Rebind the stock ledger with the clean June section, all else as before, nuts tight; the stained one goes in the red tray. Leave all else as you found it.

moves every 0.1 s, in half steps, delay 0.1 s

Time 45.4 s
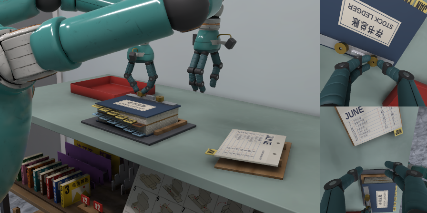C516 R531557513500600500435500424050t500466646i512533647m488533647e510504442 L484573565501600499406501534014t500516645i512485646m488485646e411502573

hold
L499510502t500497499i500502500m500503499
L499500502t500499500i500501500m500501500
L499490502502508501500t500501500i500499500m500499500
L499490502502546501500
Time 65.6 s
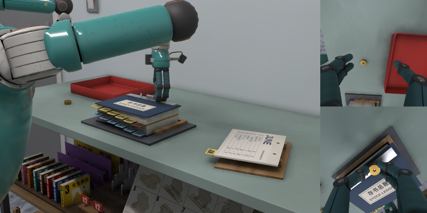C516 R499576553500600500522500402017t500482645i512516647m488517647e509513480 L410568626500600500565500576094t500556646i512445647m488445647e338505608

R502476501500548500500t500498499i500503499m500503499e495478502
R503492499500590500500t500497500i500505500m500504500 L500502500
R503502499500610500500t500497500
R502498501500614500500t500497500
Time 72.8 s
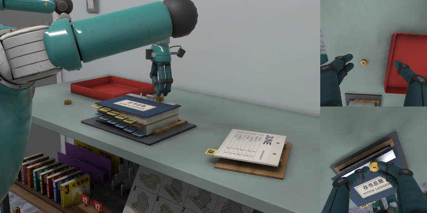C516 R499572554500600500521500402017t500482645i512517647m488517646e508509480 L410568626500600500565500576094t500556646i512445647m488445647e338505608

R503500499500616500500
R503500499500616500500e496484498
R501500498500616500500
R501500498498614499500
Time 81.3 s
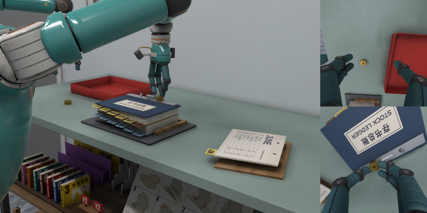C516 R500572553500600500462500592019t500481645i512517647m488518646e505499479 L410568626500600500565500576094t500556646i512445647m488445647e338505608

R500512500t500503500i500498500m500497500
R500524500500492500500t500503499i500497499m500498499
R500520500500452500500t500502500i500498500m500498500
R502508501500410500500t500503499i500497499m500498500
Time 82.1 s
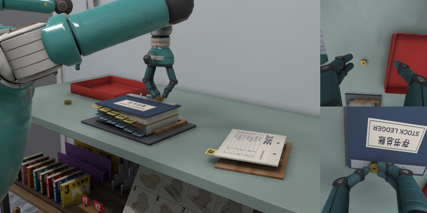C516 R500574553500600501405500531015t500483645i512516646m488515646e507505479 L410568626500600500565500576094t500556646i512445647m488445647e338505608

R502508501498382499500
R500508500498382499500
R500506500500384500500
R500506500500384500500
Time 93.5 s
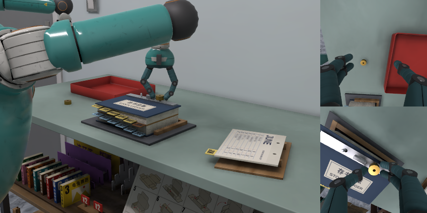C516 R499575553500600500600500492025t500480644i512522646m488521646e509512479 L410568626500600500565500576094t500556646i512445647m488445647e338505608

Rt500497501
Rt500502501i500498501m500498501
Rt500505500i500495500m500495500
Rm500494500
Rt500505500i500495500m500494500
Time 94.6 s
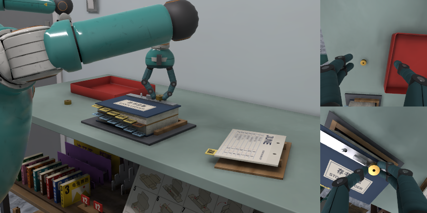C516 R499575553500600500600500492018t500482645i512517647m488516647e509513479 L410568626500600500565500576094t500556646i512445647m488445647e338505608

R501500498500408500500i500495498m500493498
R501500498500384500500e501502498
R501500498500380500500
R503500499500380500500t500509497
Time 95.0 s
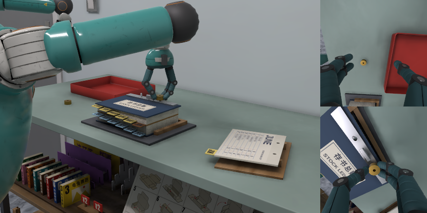C516 R499575553500600500583500556017t500482645i512516646m488516647e509514479 L410568626500600500565500576094t500556646i512445647m488445647e338505608

R503500499498388499500t500510496i500494498m500492497
R503500499500428500500t500511496i500493498m500491497
hold
R500500500500496500500
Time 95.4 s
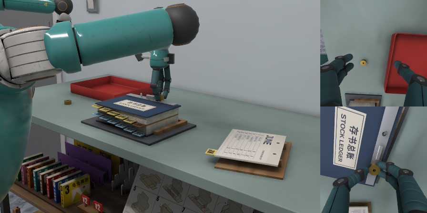C516 R499575553500600500533500595016t500483645i512516646m488516647e510515479 L410568626500600500565500576094t500556646i512445647m488445647e338505608

hold
hold
R500496500
R500490500
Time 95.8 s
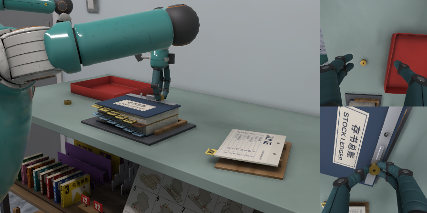C516 R499575553500600500532500595016t500483645i512516646m488516647e509515479 L410568626500600500565500576094t500556646i512445647m488445647e338505608

R500488500
R500488500
R500492500
hold
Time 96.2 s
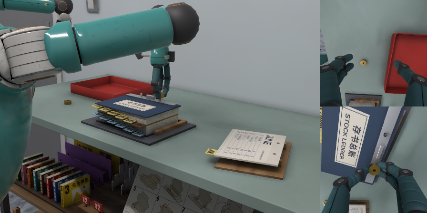C516 R499573553500600500532500595016t500483645i512516646m488516647e509514479 L410568626500600500565500576094t500556646i512445647m488445647e338505608

hold
R500482500
R497464501500504500500
R490458506500516500500
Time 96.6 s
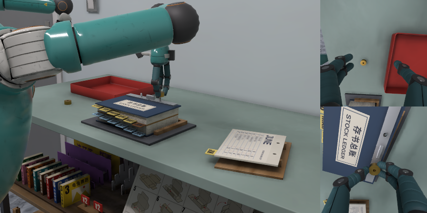C516 R499570553500600500533500595016t500483645i512516646m488516647e509513479 L410568626500600500565500576094t500556646i512445647m488445647e338505608

R480466513500532500500
R467482522500554500500e487480522
R454498526500572500500
R444504533500588500500
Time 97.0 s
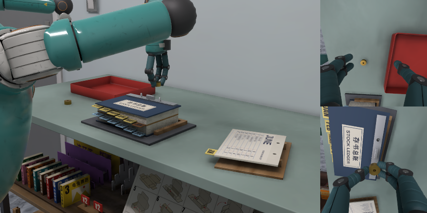C516 R494565556500600500559500580016t500483645i512516646m488516647e506509484 L410568626500600500565500576094t500556646i512445647m488445647e338505608

R440508537500598500500
R436508540500604500500
R435508537500606500500e469484549
R435506537501606498500
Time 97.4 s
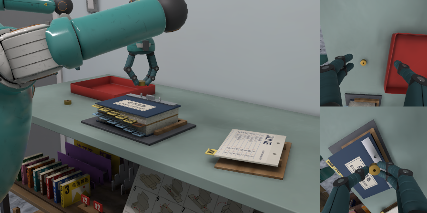C516 R481566564500600500598500521016t500483645i512516646m488516647e501507494 L410568626500600500565500576094t500556646i512445647m488445647e338505608

R437506538501604498500
R437508538502604501500
R437508538502606501500
R437506538500606500500
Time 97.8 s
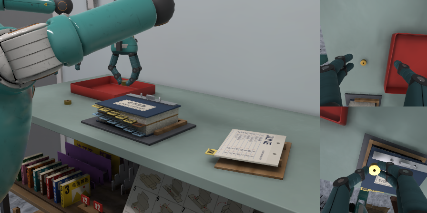C516 R467568572500600500585500447016t500483645i512516646m488516647e493505504 L410568626500600500565500576094t500556646i512445647m488445647e338505608

R434506539500606500500
R434508539501604498500e447484545
R437512538501602498500
R440530537502590501500
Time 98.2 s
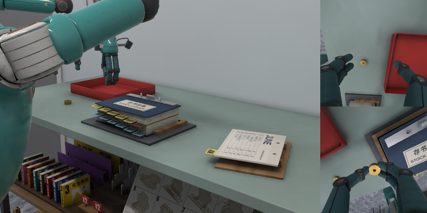C516 R453570580500600500525500403016t500483645i512516646m488516647e482503514 L410568626500600500565500576094t500556646i512445647m488445647e338505608

R444554533502572501500
R456574525500544500500
R468578520500520500500
R477576515
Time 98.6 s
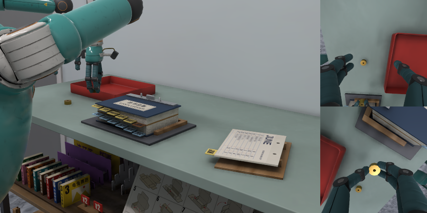C516 R442582586500600499480499402016t500483645i512516646m488516647e474510522 L410568626500600500565500576094t500556646i512445647m488445647e338505608

R481568511
R488550505
R495532502
R500514500
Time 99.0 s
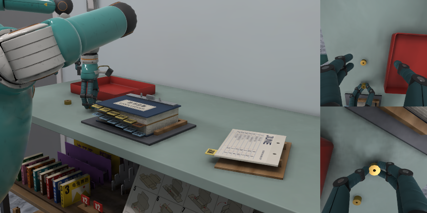C516 R439595588500600500479500402016t500483645i512516646m488516647e471517524 L410568626500600500565500576094t500556646i512445647m488445647e338505608

hold
hold
hold
Rt500505498i500496499m500495499
Rt500499500i500499500m500499500
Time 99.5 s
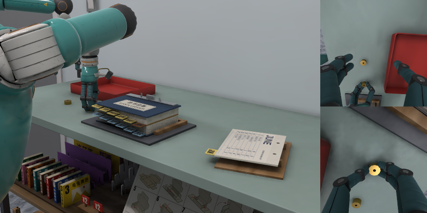C516 R439595588500600500479500402016t500483645i512516646m488516647e471517524 L410568626500600500565500576094t500556646i512445647m488445647e338505608

R500502500t500498500i500501500m500502500
R500500500t500498500i500503500m500503500
R500496500t500497500i500505500m500505500
R501490498t500492500i500509500m500509500
R500470500t500484500i500517500m500516500
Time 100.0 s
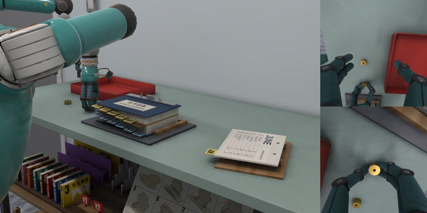C516 R439595588500600500479500402024t500479645i512520647m488520647e472517524 L410568626500600500565500576094t500556646i512445647m488445647e338505608

R501448498t500478500i500522500m500522500 L501498498
R509432491t500475500i500525500m500525500 L505496485
R519428480t500478500i500522500m500523500 L511494468
R534428463 L519490447
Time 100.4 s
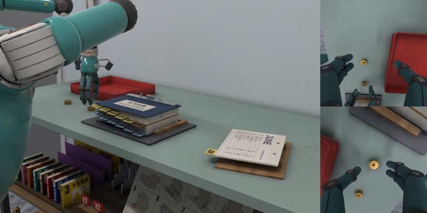C516 R440583587500600500479500402073t500454646i512545647m488545647e474509521 L411568624500600500565500576094t500556646i512445647m488445647e338504608

R550430447500502500500 L529486427498500499500e513482495
R566436432501504503500t500497500 L541486411495502496500e522480495
R577444424502504505500 L551490405494502490500
R587462418505508512500 L563498408487502485500
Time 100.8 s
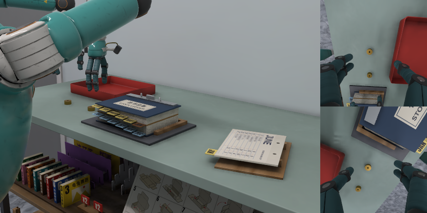C516 R452569575499600501478501403094t500444646i512555647m488555647e488499506 L418565608502600498566500575094t500556646i512445647m488445647e343501608

R594478417509514518500e587494376 L570504416483504480500
R599498415511518523500e581510366 L578510422479506474500e536514504
R599508415512518526500e570524361 L582512427476506471500e533518505
R598508417514520527500e556530358 L583510429476506471500e534522508
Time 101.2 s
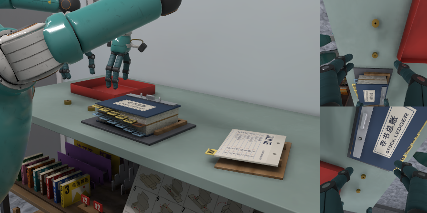C516 R472566558486599509467504406095t500443646i512555647m488555647e506501478 L434566590517597486568499573094t500556646i512445647m488445647e350504608

R599514415514520527500e540534359 L581516430476506471500e535530506
R601514416514520527500e524532365 L575514437478506472500
R598514417514520527500e510528376 L564512447482504478500
R591510424515520525500 L545508462486504482500
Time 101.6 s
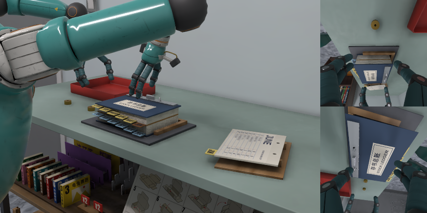C516 R493568540469592523453506412095t500443646i512555647m488555647e512508449 L451568575535588469571496571094t500556646i512445647m488445647e358510609

R580510432512518521500 L529506476490502488500
R558508450508512515500 L514504489
R538506467505508512500 L504500497499500497500
R519502485 L500500500
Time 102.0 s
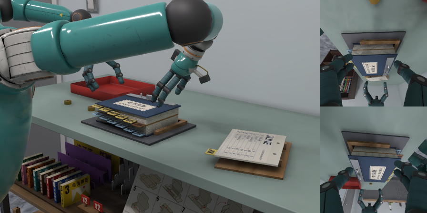C516 R508570527460585534442505419095t500443646i512555647m488555647e511511436 L457569571541584464571496570094t500556646i512445647m488445647e360512609

hold
hold
hold
hold
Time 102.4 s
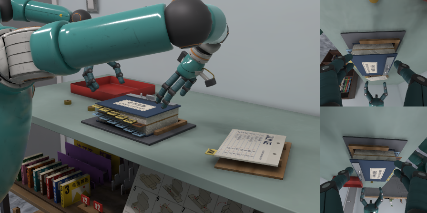C516 R509570526459584535441505419095t500443646i512555647m488555647e511511435 L457569571541584464571495570094t500556646i512445647m488445647e360512609

Li500499501
Li500491499
hold
Li500491498
Li500491498
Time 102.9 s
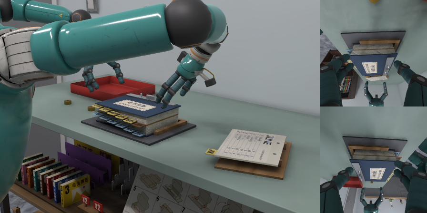C516 R509570526459584535441505419095t500443646i512555647m488555647e511511435 L456569571541584464571495570098t500556646i512436646m488445647e360512609

Li500492498
Li500492497
Li500492497
Li500493498
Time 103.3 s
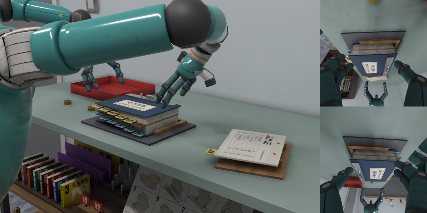C516 R509570526459584535441505419095t500443646i512555647m488555647e511511435 L456569571541584464571495570103t500556646i512427643m488445647e360512609

hold
Li500496499
Li500496499
Ri500505500 Li500496499
Li500496499
Ri500509499 Li500496499
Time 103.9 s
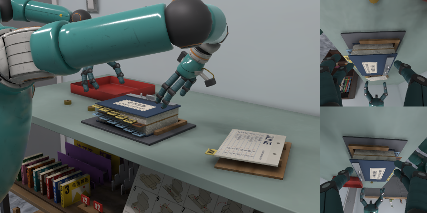C516 R509570526459584535441505419096t500444646i512557647m488555647e511511435 L457569571541584464571495570108t500557646i512418641m488445647e360512609

Ri500509498 Li500496498
Ri500509498 Li500496498
Ri500509498 Li500496498
Ri500508498
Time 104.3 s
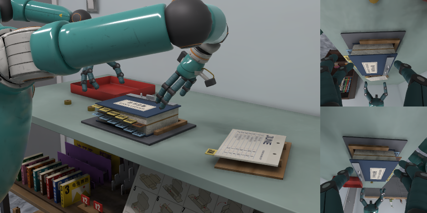C516 R509570526459584535441505419101t500444646i512567645m488555647e511511435 L457569571541584464571495570110t500557646i512414639m488445647e360512609

Ri500508497 Li500497499
Ri500508497 Li500497499
Li500497499
Ri500504499 Li500497498
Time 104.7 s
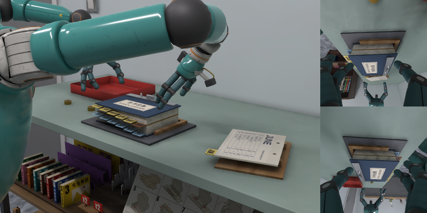C516 R509570526459584535441505419106t500443646i512577642m488555647e511511435 L456569571541584464571495570112t500557646i512409638m488445647e360512609

Ri500504499 Li500496497
Li500496497
R500502500i500503499 L500502500i500498499
R500514500i500503499 L501512498
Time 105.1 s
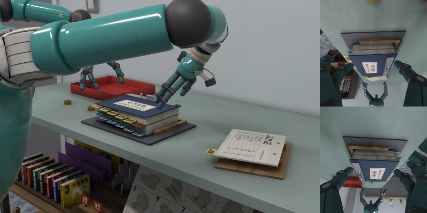C516 R509570526459584535441505419108t500443646i512581641m488555647e511511435 L457569571541584464571495570114t500557646i512405635m488445647e360512609

R497526501i500503499 L502526496i500499500
R496540503501500498500i500503499 L505540494498498499500
R496548503i500503499 L506548492499498497500
R494550504i500503499 L505550494i500499499
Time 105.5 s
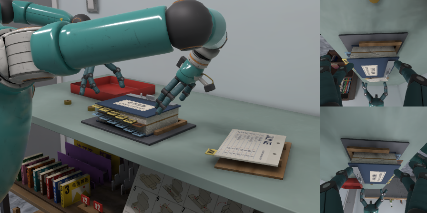C516 R509576527459584535441505419110t500443646i512585640m488555647e511513436 L457576570542583464571495571115t500557646i512403634m488445647e362516610

R494544504i500503499 L505544494
R496536505i500503499 L504536495
R496526503i500503498 L504526497i500501500
R497514501i500504498 L503514499
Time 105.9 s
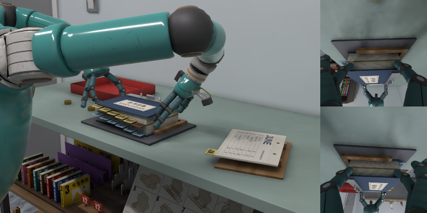C516 R507585527459584535441505419112t500443646i512589638m488555647e512516438 L458584569542583464571495571115t500557646i512403634m488445647e364520610

hold
L500500500
R500500500i500503498
Ri500503498
Ri500503498
hold
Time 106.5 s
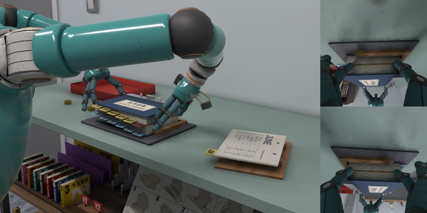C516 R507586527459584535441506419115t500443646i512596635m488555647e512516438 L459585568542583464570494571115t500557646i512404634m488445647e364520610

hold
R495500506 L504500495
R490500511 L511500492
R490500511 L511500492
R492500507e504492506 L511500492
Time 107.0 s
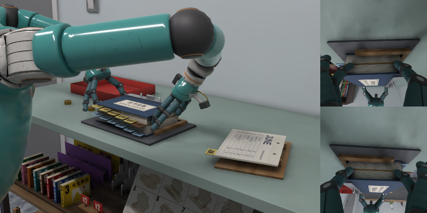C516 R506586529460584535441505420115t500443646i512596635m488556647e512516439 L460585568542583464570495571115t500556646i512404634m488444647e365520610

Lt500501500
Lm500502500
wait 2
R489500508 L510498489
R488498510 L511496487
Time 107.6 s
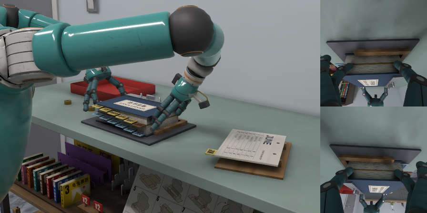C516 R506586529460585535441506420115t500443646i512596635m488556647e512515439 L460586568542584465570494571115t500556646i512404634m488443646e365520610

R486494511 L513494486
R485492513 L513490486
R485488513 L513486486
R485484513 L513482486
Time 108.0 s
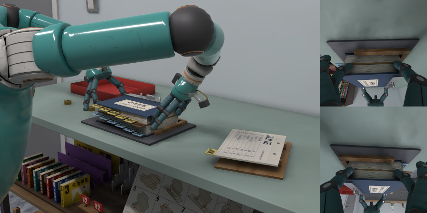C516 R506586529460585535441505420115t500444646i512596635m488556647e512515439 L460585568541584465570495571115t500555646i512404634m488443646e366520609

R485482513 L513480486
R483484512 L511482486
R483488512 L512486484
hold
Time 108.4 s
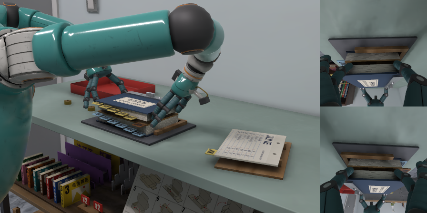C516 R506583529460585535441505420115t500444646i512596635m488557646e512514439 L460583568541584465570495571115t500555646i512404634m488443646e366519609

hold
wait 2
R485486513 L513482486
R485474513 L513470486
R483462512 L513458486
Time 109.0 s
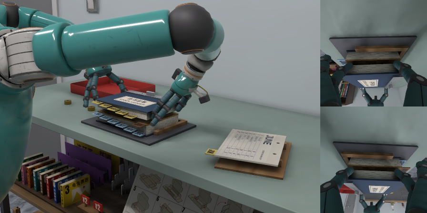C516 R506581529460585535441505420115t500444646i512596635m488557646e512514438 L460581568541584465570495571115t500555646i512404634m488443646e365518609

R483454512 L511452486
R483452512 L511452486
R481456515 L511454487
R467466526 L497462501
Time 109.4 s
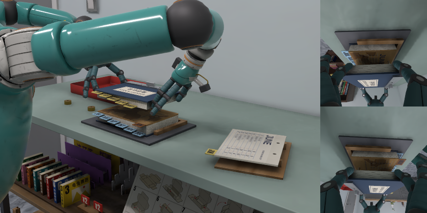C516 R506573529461585535441505420115t500444646i512596635m488557646e511511437 L460573568541584465570495571115t500555646i512404634m488443646e364514609

R451474541 L480470515
R433482556 L462480528e450488507
R421488566 L449486540e438496508
R412492575e506492565 L441490549e428502507
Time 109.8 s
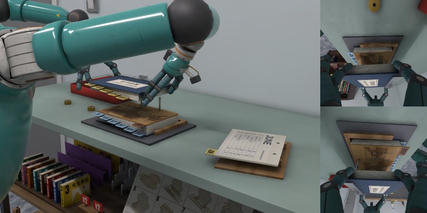C516 R497570537461585535441505420115t500444646i512596635m488557646e512511444 L450569576541584465570495571115t500555646i512404634m488443646e353512610

R405494581e503490575 L433494554
R402492583 L430492557
R399494584 L430496557
R402494583 L430496557
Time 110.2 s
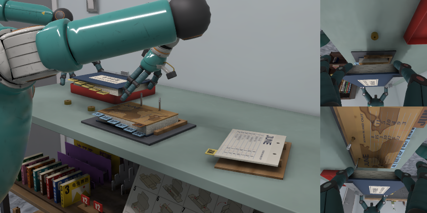C516 R480570552460585534441505420115t500445646i512596635m488557646e512509459 L433569591541584465570495571115t500555646i512404634m488443646e335513610

R402494583 L430496557
R402500581 L433502556
R406508579e473492596 L437510552
R417522569e473502587 L449526542
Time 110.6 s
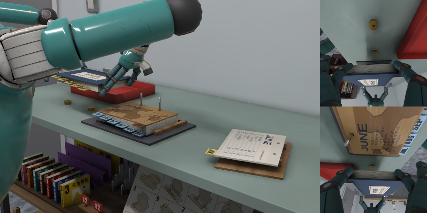C516 R463572567460585534441505419115t500445646i512596635m488557646e508508477 L416570605542584465570495571115t500555646i512404634m488443646e320514607

R430532557 L460538532
R441544547 L472548520
R449548540 L480552515
R454550535 L484554510
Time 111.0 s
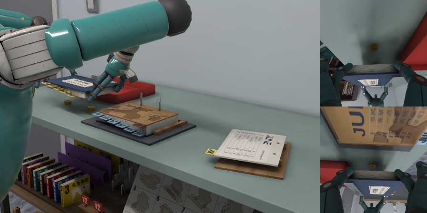C516 R453582575460585534441505419115t500445646i512596635m488557646e505512489 L407581614542584466570495571115t500556646i512404634m488443646e315516605

R459548533 L488552507e504510502
R466538528 L496542500
R474528521 L503532495
R480518515 L510524489
